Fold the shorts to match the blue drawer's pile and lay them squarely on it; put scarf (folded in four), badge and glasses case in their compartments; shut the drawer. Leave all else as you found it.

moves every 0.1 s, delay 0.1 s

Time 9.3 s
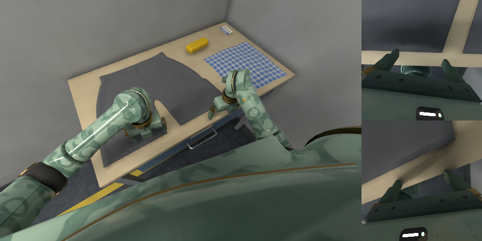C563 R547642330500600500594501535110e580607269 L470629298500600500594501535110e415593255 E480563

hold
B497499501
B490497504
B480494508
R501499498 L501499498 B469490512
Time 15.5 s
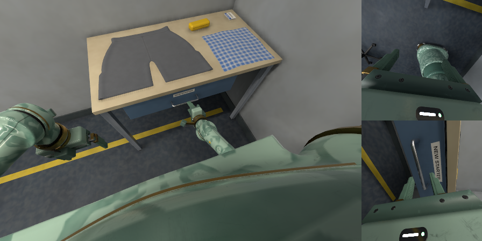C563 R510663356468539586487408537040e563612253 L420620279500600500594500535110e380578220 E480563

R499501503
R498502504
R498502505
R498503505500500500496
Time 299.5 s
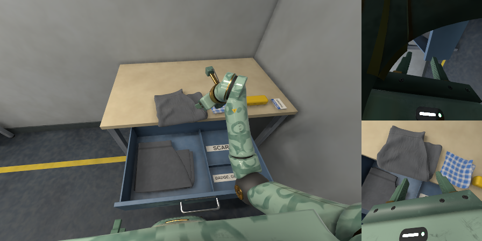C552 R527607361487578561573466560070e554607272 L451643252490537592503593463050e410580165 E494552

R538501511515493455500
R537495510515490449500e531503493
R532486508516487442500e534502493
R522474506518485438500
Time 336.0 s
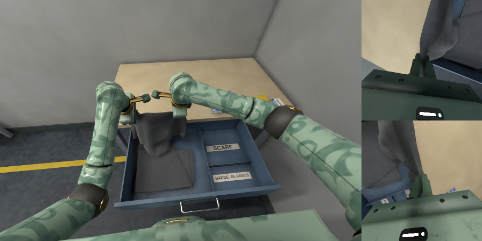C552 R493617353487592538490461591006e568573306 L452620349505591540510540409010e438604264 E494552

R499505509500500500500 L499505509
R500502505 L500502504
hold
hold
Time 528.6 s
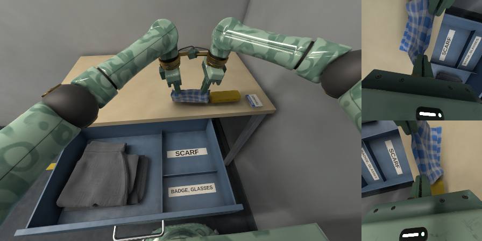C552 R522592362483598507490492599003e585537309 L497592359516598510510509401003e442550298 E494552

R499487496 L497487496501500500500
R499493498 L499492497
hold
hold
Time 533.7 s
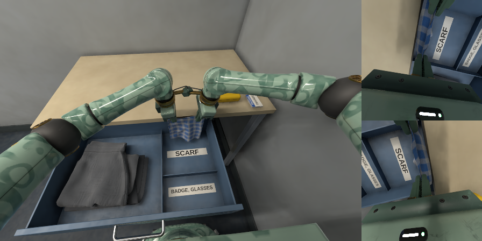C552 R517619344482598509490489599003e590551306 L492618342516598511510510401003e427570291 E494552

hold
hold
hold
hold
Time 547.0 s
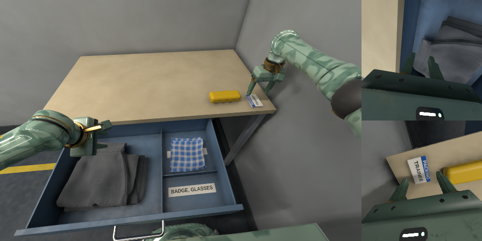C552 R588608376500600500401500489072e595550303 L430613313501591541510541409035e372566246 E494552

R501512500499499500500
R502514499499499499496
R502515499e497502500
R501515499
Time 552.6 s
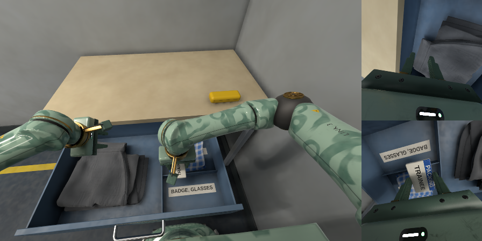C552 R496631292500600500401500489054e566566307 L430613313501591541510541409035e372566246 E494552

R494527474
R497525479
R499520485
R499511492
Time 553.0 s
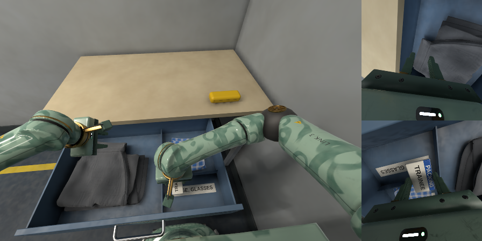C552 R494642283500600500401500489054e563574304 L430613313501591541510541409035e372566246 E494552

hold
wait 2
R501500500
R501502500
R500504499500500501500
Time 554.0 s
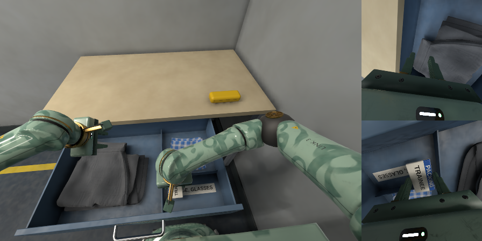C552 R494645282498600500401498489054e564577302 L430613313501591541510541409035e372566246 E494552

R500505498500501501500
R500505498500501501500
R500505499
R500505499500500501500
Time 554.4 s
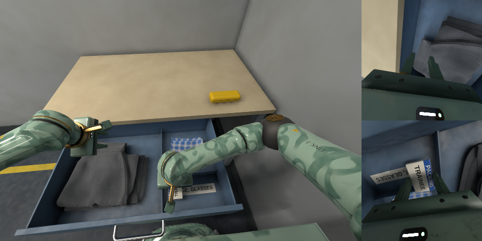C552 R494648281496600500401496490054e564578301 L430613313501591541510541409035e372566246 E494552

R499505499500500502500
R500505499
R500505499
R500505499
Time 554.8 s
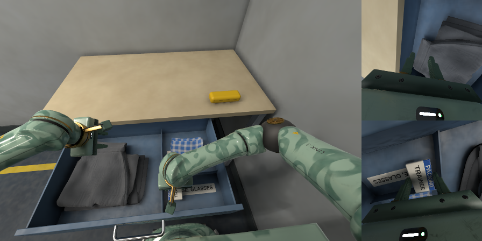C552 R494650281494600499401494490054e565580300 L430613313501591541510541409035e372566246 E494552

R499505499
R500506499
R500505499
R500505499
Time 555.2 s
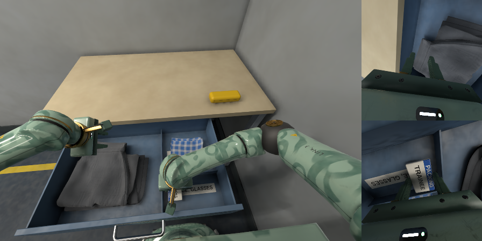C552 R494653281494600499401494490054e565582299 L430613313501591541510541409035e372566246 E494552

R500505499
R500505500
R500505500
R500505499
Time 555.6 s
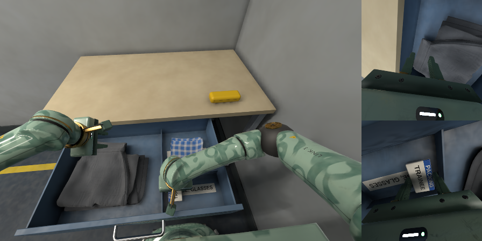C552 R493655281494600499401494490054e565583298 L430613313501591541510541409035e372566246 E494552

R500505499
R500505500
R500505500
R500506500
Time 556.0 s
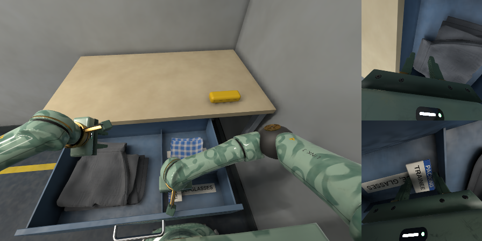C552 R493657281494600499401494490054e565584297 L430613313501591541510541409035e372566246 E494552

R500506499
R500505499
R500499499
hold
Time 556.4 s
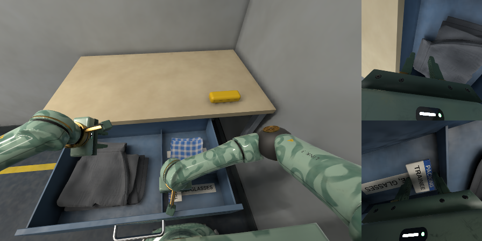C552 R493659281495600500401495490054e564585297 L430613313501591541510541409035e372567246 E494552

hold
hold
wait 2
R501500500500500501510
R501500500500499501508
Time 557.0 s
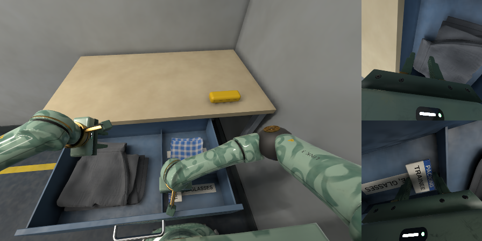C552 R493658281494600499401494490054e565585297 L430613313501591541510541409035e372566246 E494552

R501499500
R501499500
hold
R501498500
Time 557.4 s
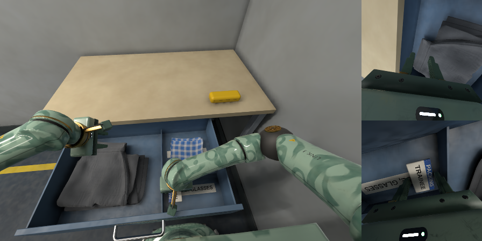C552 R494658281494600499401493489062e566584297 L430613313501591541510541409035e372566246 E494552

R501493499
R501486500
R501479500
R501473501
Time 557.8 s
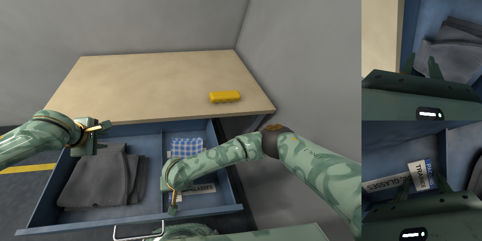C552 R494654281493600499401493489062e566582299 L430613313501591541510541409035e372566246 E494552

R501469502
R502470502
R501482501
R500494500
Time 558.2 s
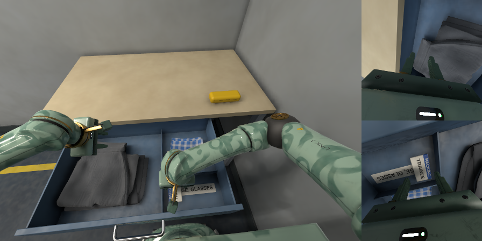C552 R495642282493600500401493489062e567575303 L430613313501591541510541409035e372566246 E494552

R500499500
hold
R501499501
R501493506500503499500
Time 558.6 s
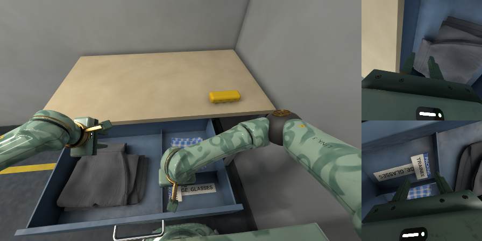C552 R495642282494600499401494489062e567575303 L430613313501591541510541409035e372566246 E494552

R502485514500505498503
R504477522500507497500
R506472527500509496500
R508472530500511496500
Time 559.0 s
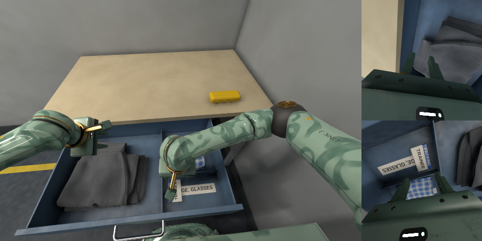C552 R496633291498600500400498500065e568566307 L430613313501591541510541409035e372566246 E494552

R510474532500512496500
R512477534501513497500
R514480535501514497503
R515481535501514497500
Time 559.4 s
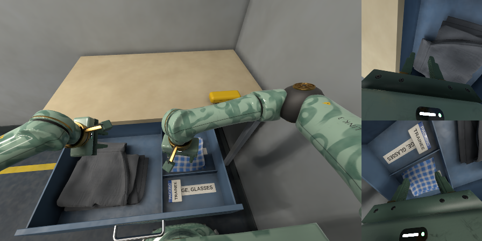C552 R501623305503600501402502519068e571556310 L430613313501591541510541409035e372566246 E494552

R515481536501514497500
R515481536501514497500
R516481535501515498503
R516481535501515498500
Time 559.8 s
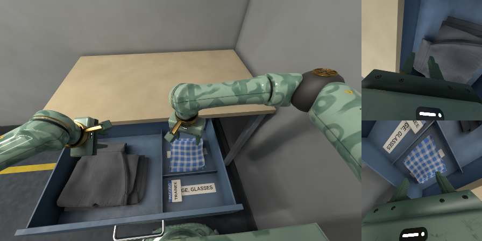C552 R508615321506600501408506539071e575548310 L430613313501591541510541409035e372566246 E494552

R516482535502514497500
R517484534502514497500
R519486533502515498503
R522487532502516498500
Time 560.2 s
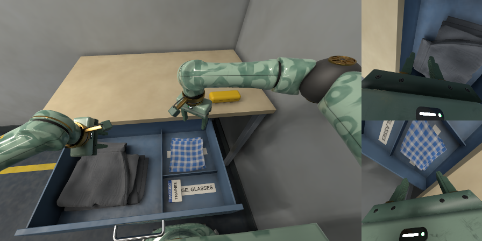C552 R515608335510599501419508558074e577543311 L430613313501591541510541409035e372566246 E494552

R524489531503517498500
R525491531503517498500
R526492531503517498503
R526491530503516498500
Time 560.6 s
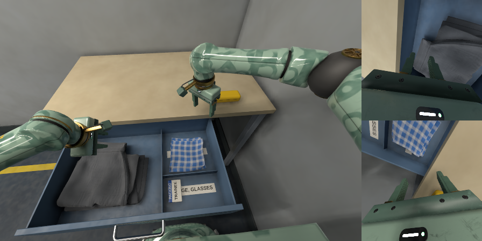C552 R525604349513599502437507577077e579539310 L430613313501591541510541409035e372566246 E494552

R525491529503516498500
R525492529503516497500
R526493530503517497503
R526496529503517498500
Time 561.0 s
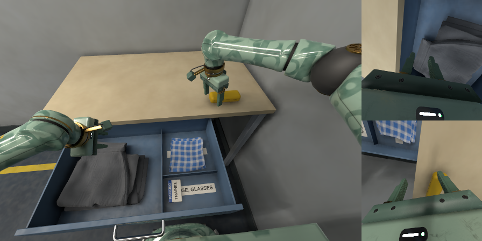C552 R536601362517599501458506590080e578538311 L430613313501591541510541409035e372566246 E494552

R526499528503516499500
R527504526504516499500
R526507524504515498500
R522508520503513498500
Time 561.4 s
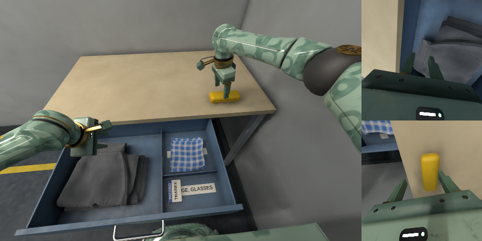C552 R547602374519598501481502598080e574540311 L430613313501591541510541409035e372566246 E494552

R515507515503510499500
R509504508
hold
hold
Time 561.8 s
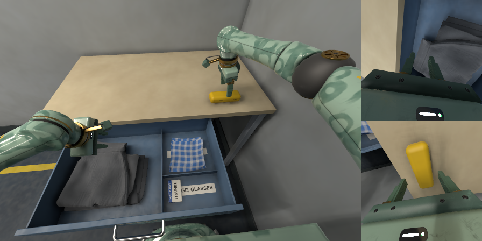C552 R552604378520598502490500599080e572541312 L430613313501591541510541409035e372566246 E494552

R499500499500500500500
hold
hold
R500502500
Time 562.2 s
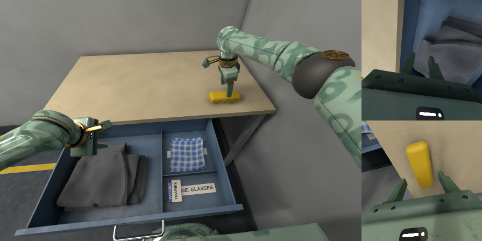C552 R551604378520598502490500599080e572541312 L430613313501591541510541409035e372566246 E494552

R501506501
R501511502
R501514502501499500497
R501515501
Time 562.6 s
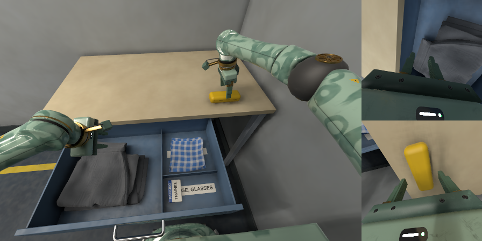C552 R552609379520598502489500599077e570544312 L430613313501591541510541409035e372566245 E494552

R501515501500499500496
R501514501
R501514500500500500496
R502511500
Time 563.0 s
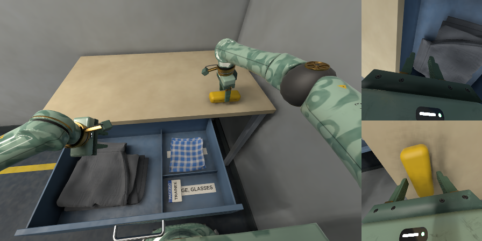C552 R552615379520598502488500599069e568548312 L430613313501591541510541409035e372566245 E494552

R501508500
R501504499
R500501499
hold
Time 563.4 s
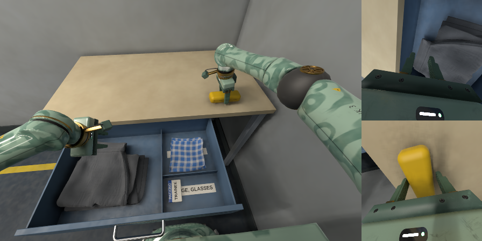C552 R552618379520598502488500599069e567549311 L430613313501591541510541409035e372566246 E494552

R500499500500500500494
hold
R500499500500500500494
hold
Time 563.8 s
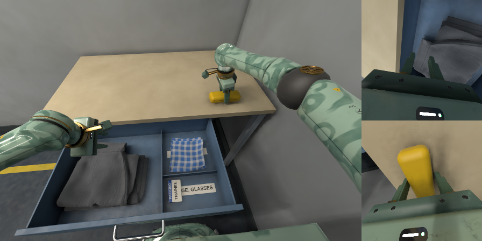C552 R553618379520598502488500599057e567549311 L430613313501591541510541409035e372566246 E494552

R500500499501500500494
hold
hold
R500500500
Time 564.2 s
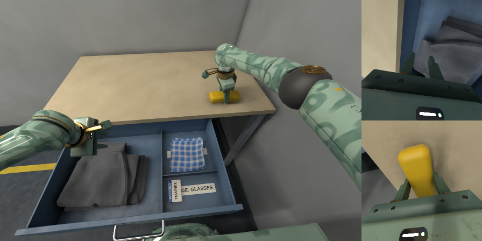C552 R552617379520598503488499599056e568549311 L430613313501591541510541409035e372566246 E494552

R500500500500500500494
hold
hold
R498492498
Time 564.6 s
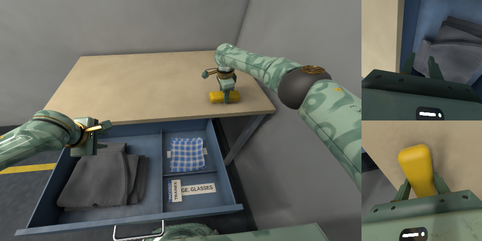C552 R552617379520598503488500599056e568549311 L430613313501591541510541409035e372566246 E494552

R496483496
R491478491
R484479485499500500500
R478483480e508486500
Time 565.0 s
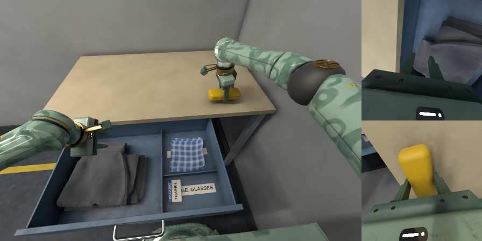C552 R548610376520598503488499599056e572545311 L430613313501591541510541409035e372566246 E494552

R474488477499501500500e506487500
R473492475e505490499
R473495473e503492500
R475498471
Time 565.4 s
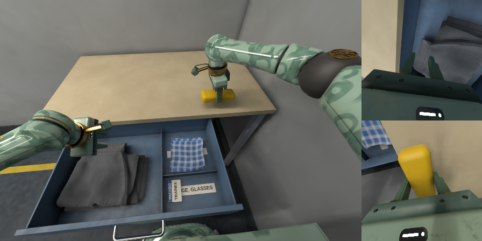C552 R537606365520598502489500599056e575540311 L430613313501591541510541409035e372566245 E494552

R478501468
R481504467
R482506466
R482506465
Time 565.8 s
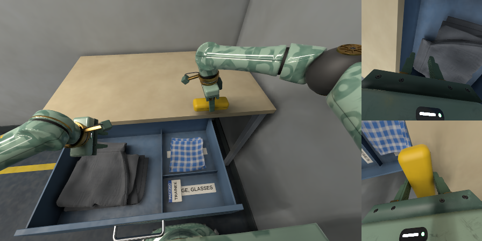C552 R529608351520598502489500599056e577538311 L430613313501591541510541409035e372566246 E494552

R482506465
R483506465
R485507465
R488509465
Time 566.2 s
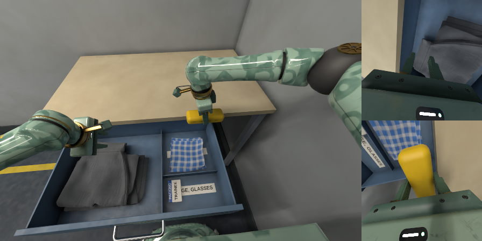C552 R522611337520598502489500599056e577538311 L430613313501591541510541409035e372566246 E494552

R490510464
R494512464
R497513464
R499513464
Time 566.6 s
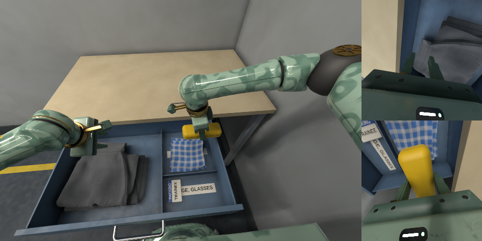C552 R519616321520598502489500599056e577539311 L430613313501591541510541409035e372566246 E494552

R499513464
R499513464
R499514464
R499514464
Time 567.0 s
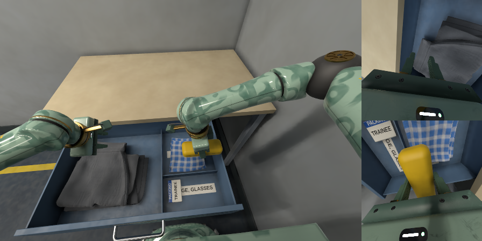C552 R519622306520598502489500599056e576542311 L430613313501591541510541409035e372566246 E494552

R499515465
R499518467
R500521471
R501525474
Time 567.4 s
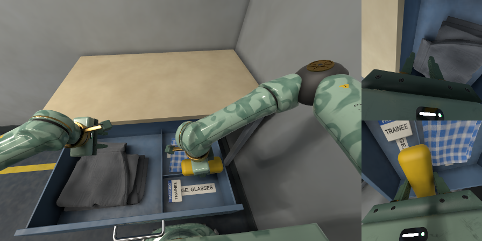C552 R519630292520598502489500599056e572548311 L430613313501591541510541409035e372566246 E494552

R502528477
R502524482
R501518487
R501510493
